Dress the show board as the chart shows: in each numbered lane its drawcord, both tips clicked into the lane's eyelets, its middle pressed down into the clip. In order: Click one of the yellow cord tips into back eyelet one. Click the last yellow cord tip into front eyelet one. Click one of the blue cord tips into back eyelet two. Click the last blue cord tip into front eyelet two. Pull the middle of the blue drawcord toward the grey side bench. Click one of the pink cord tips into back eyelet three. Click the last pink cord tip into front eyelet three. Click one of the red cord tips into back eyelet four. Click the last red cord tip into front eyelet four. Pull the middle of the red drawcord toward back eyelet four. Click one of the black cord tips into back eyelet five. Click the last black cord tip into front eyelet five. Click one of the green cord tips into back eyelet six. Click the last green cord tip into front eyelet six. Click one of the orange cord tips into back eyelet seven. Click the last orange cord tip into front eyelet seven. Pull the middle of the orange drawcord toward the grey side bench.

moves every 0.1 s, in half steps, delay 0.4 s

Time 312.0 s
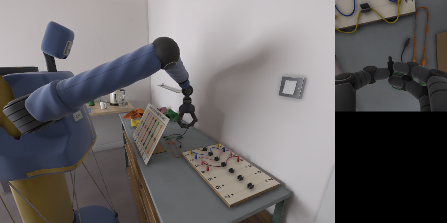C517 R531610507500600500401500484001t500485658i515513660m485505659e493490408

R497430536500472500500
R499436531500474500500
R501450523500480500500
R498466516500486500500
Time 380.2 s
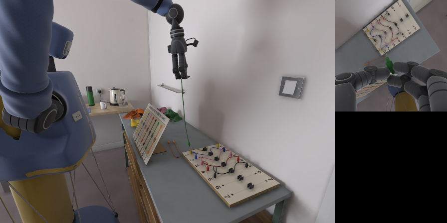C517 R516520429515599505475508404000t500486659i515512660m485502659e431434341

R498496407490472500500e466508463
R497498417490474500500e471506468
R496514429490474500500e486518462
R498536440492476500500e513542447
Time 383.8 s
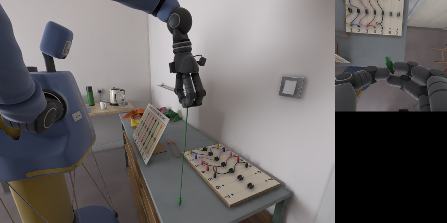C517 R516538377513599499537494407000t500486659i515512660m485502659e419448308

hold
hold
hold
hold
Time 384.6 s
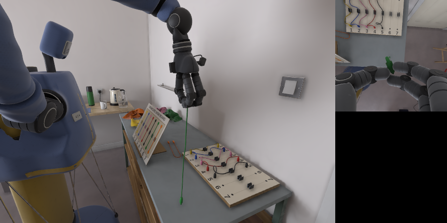C517 R516538377513599499537494407000t500486659i515512660m485502659e419448308

hold
hold
hold
hold
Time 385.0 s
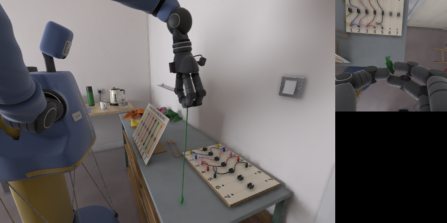C517 R516538377513599499537494407000t500486659i515512660m485502659e419448308

hold
hold
hold
hold
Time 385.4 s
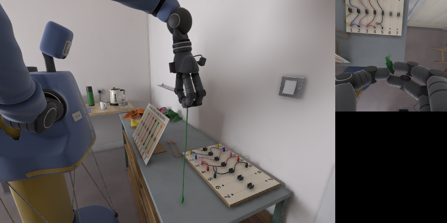C517 R516538377513599499537494407000t500486659i515512660m485502659e419448308

hold
hold
hold
hold
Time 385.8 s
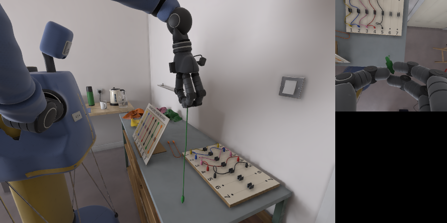C517 R516538377513599499537494407000t500486659i515512660m485502659e419448308

hold
hold
hold
hold
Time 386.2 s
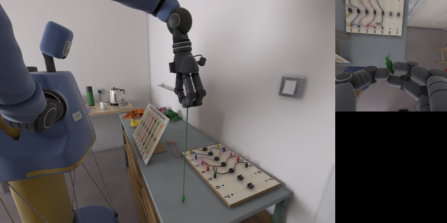C517 R516538377513599499537494407000t500486659i515512660m485502659e419448308

hold
hold
hold
R512500509499500496500
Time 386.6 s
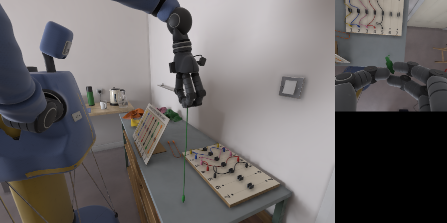C517 R516538377513599499537494407000t500486659i515512660m485502659e419448308

R531504518499500494500
R553508527502500490500e547532495
R568512533504500484500e555542493
R584520536504500482500e555534503
R589524542504500482500e554522517
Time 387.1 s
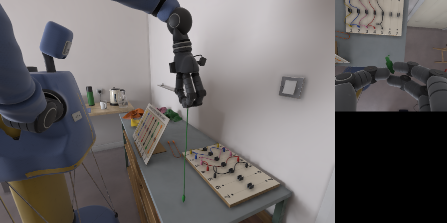C517 R517538378514599499537494407000t500486659i515512660m485502659e420448308

R590532544506500485500e558522522
R589544542507500489500e562528523
R583558538
R578568533505498497500
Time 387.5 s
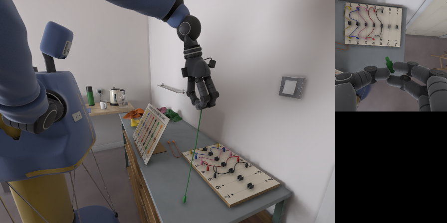C517 R532542384522598501536492407000t500486659i515512660m485502659e430453310

R575574532506498501500
R573574530506498501500
R569568529506498501500e570558525
R561560527506498501500e568568516
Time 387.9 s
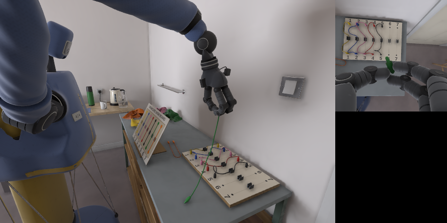C517 R551551392528596504536493407000t500486659i515512660m485502659e443457318

R549548520e558568508
R534534514502500499500e545560500
R514514510e526540496
hold
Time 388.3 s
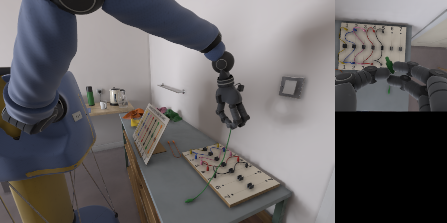C517 R566567399525597508537498407000t500486659i515512660m485502659e458466325

R497496503
hold
hold
hold
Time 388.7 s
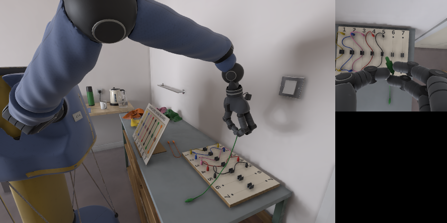C517 R575576402524597509537500407000t500486659i515512660m485502659e467477326

hold
hold
hold
hold
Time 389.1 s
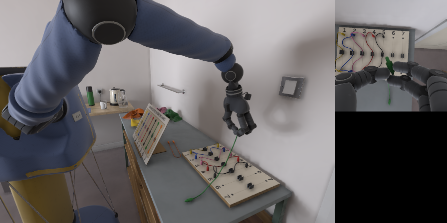C517 R575576402524596510538500407000t500486659i515512660m485502659e467477326

hold
hold
hold
hold
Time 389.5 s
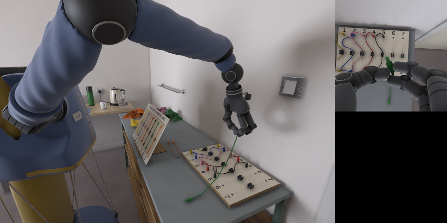C517 R575576402524596510538500407000t500486659i515512660m485502659e467477326

hold
hold
R515504508500500498500
R537514517503500495500
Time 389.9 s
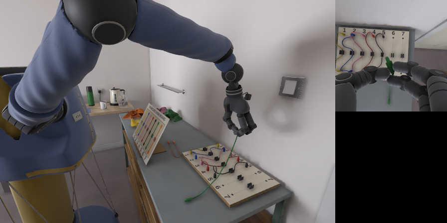C517 R575576402524596510538500407000t500486659i515512660m485502659e467477326

R558524524504500491500
R572528527505500487500
R577532531506500485500
R580534534506500485500
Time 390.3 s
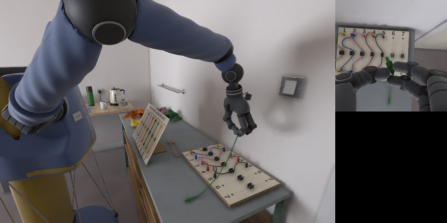C517 R576576403525596510538500407000t500486659i515512660m485502659e468477327

R580534534506500485500
R580532534504500484500
R572532527504500484500e534540531
R562532525505500487500e530538528
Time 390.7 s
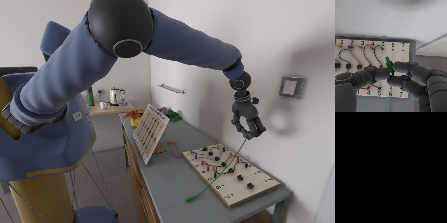C517 R590583408531594513538500407000t500486659i515512660m485502659e475484332

R547538519505502489500
R534544514
R519542509501500494500
R507530504
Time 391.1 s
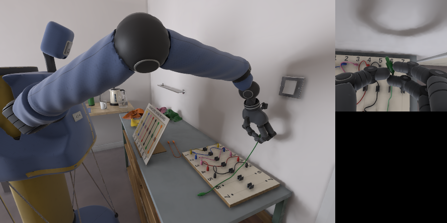C517 R607590415539591516538500408000t500486659i515512660m485502659e483491340

R500516502
hold
hold
hold
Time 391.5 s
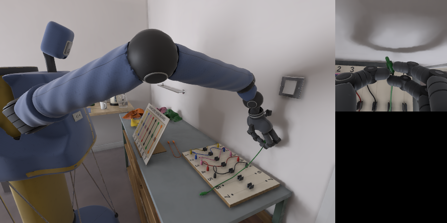C517 R616599418543588518538500407000t500486659i515512660m485502659e487498344

hold
hold
hold
R498494501
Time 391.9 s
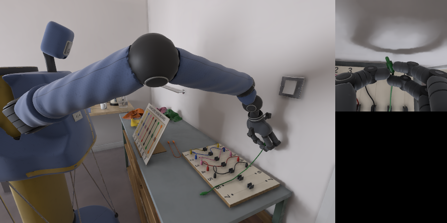C517 R616602418544588518538500407000t500486659i515512660m485502659e488499343

hold
hold
hold
R498512501
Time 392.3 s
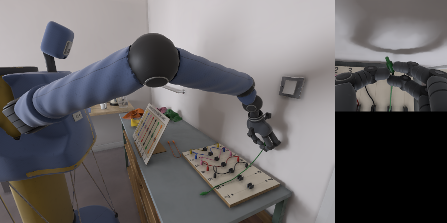C517 R616602418544588518538500407000t500486659i515512660m485502659e488499343

R498526501
R498538500
R498540500500500502500
R498538500
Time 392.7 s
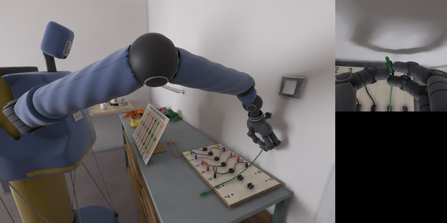C517 R616602418544588518538500407000t500486659i515512660m485502659e488499343

R498528501
R498512501
hold
R498496501
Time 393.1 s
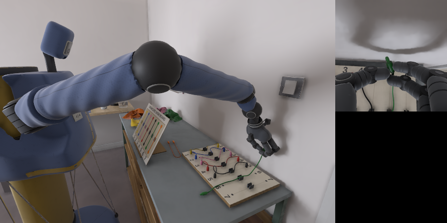C517 R616610418543588518538500407000t500486659i515512660m485502659e489503343

hold
hold
hold
hold
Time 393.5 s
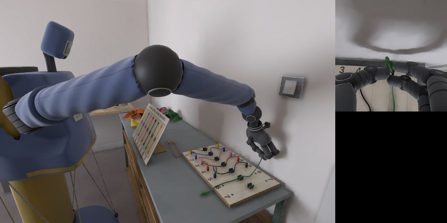C517 R616613418543588518538500407000t500486659i515512660m485502659e490505343

hold
hold
hold
hold
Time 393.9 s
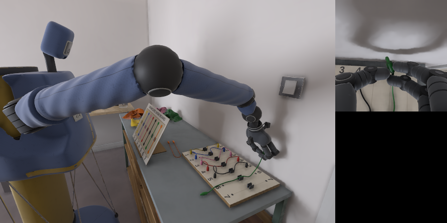C517 R616613417543588518538500407000t500486659i515512660m485502659e490505343

hold
hold
hold
hold
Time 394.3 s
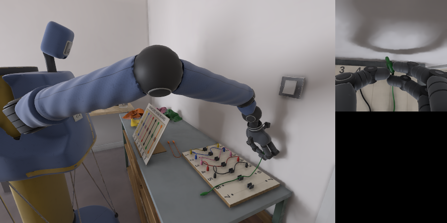C517 R616613418543588518538500407000t500486659i515512660m485502659e490505343

hold
hold
hold
hold
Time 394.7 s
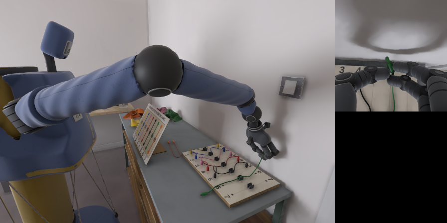C517 R616613418543588518538500407000t500486659i515512660m485502659e490505343

R497482505
R495470511
R494476517
R491494520
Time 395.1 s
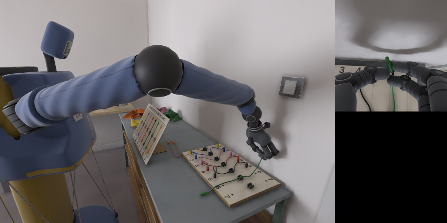C517 R616613418543588518538500407000t500486659i515512660m485502659e490505343

R493512513
R495520503
R496514499
hold
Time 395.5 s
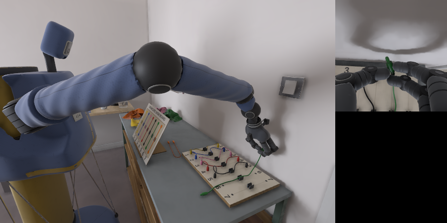C517 R616610420543588518538500407000t500486659i515512660m485502659e490503344

hold
R498496501
R498494501
R500480502
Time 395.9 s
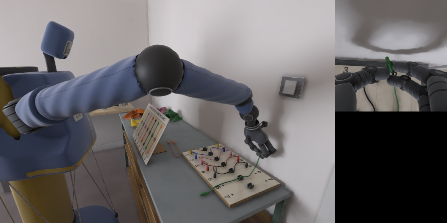C517 R615613421543588518538500407000t500486659i515512660m485502659e490505344

R500464502
R500458502
R500462502
R500476502
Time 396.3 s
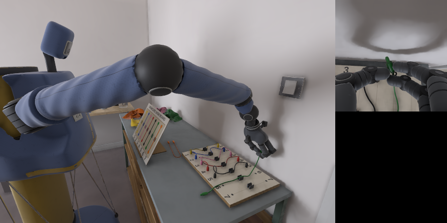C517 R615613421543588518538500407000t500486659i515512660m485502659e490505344

hold
R498498501
hold
hold
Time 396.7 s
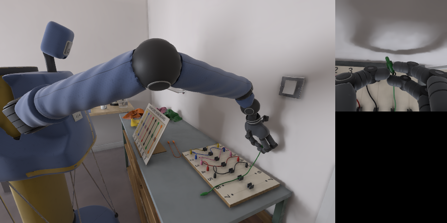C517 R615606421544588518538500407000t500486659i515512660m485502659e489502345

R492498517
R486502532
R483510535
R485518527
R490524516
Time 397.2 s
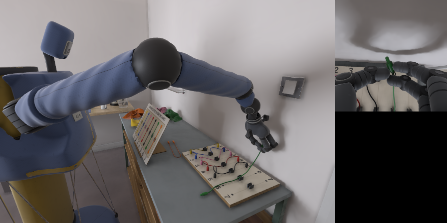C517 R615606421543588518538500407000t500486659i515512660m485502659e489501345

R494524507
R498512501
R498502501
hold
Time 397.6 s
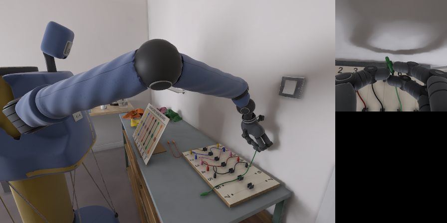C517 R613608427543588518538500407000t500486659i515512660m485502659e490502347

hold
hold
hold
hold
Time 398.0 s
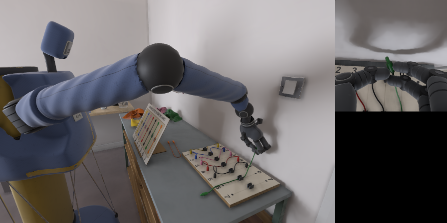C517 R613612427543588518538500407000t500486659i515512660m485502659e491504347

hold
hold
hold
hold
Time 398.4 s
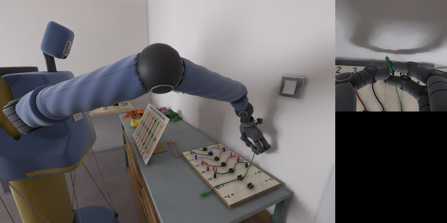C517 R612612427543588518538500407000t500486659i515512660m485502659e491504347

hold
hold
hold
hold
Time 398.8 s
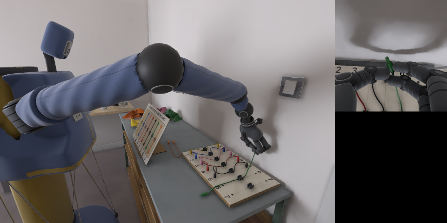C517 R612612427543588518538500407000t500486659i515512660m485502659e491504347

hold
hold
hold
hold
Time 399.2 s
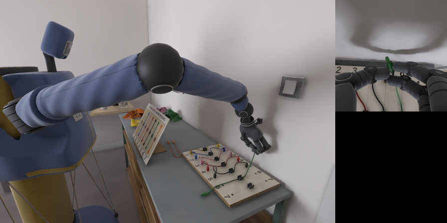C517 R612612427543588518538500407000t500486659i515512660m485502659e491504347

hold
hold
hold
hold
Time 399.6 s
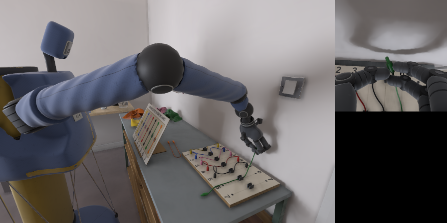C517 R612612427543588518538500407000t500486659i515512660m485502659e491504347

hold
hold
hold
hold
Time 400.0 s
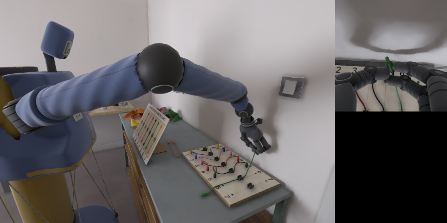C517 R612612427543588518538500407000t500486659i515512660m485502659e491504347

hold
hold
hold
hold
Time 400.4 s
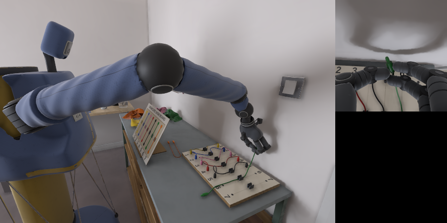C517 R612612427543588518538500407000t500486659i515512660m485502659e491504347

hold
hold
hold
hold
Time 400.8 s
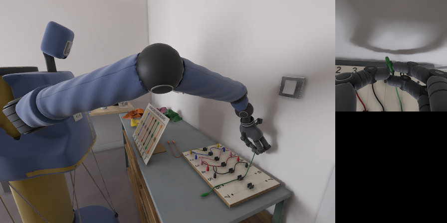C517 R612612427543588518538500407000t500486659i515512660m485502659e491504347

hold
hold
hold
R496500501501506502500
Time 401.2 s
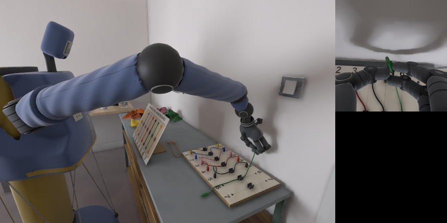C517 R612612427543588518538500407000t500486659i515512660m485502659e491504347

R492504500504514507500
R487508501508524510500
R486512499511532513500
R484516498517540516500
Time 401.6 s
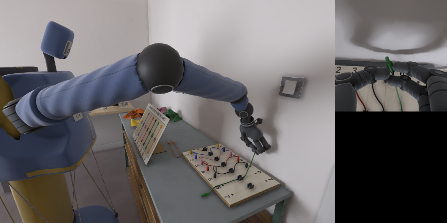C517 R612612427543588518538500407000t500486659i515512660m485502659e491504347

R481520495521544517500
R479522495523548516500
R481520495523550514500e503538480
R482516498523550518500e505538489
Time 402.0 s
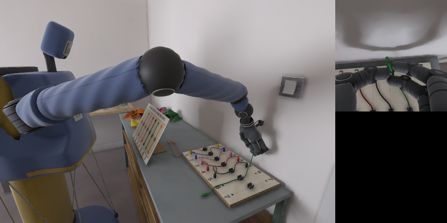C517 R611614427540590516522508403000t500486659i515512660m485502659e492507347

R485514503524552520500e507538496
R488510505524554522500
R490508506525554524500
R492506508527554523500
